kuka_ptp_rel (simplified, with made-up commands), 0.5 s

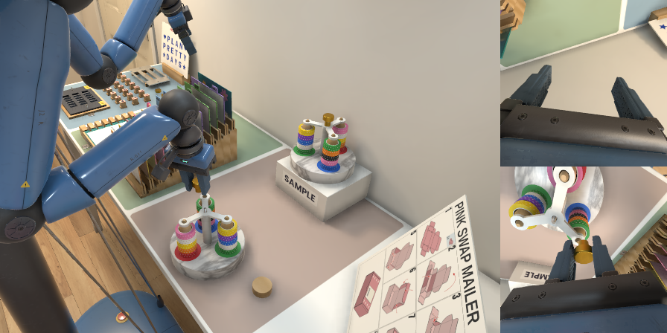R joints -2 -31 142 6 -101 -28, 275 -184 1026, 17 11 -98, -53 85 0, 28. L joints 15 20 115 0 -108 -40, 574 349 1166, 44 11 -89, 36 89 29, 94. Torso joints 832. Base. Camera -50 -795 1573, 50 64 -58, 79 -61 1

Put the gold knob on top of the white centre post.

R: PTP_REL {A1 13.92, A2 -3.44, A3 1.09, A4 -0.08, A5 2.58, A6 -0.36}
R: GRIP(20.5)
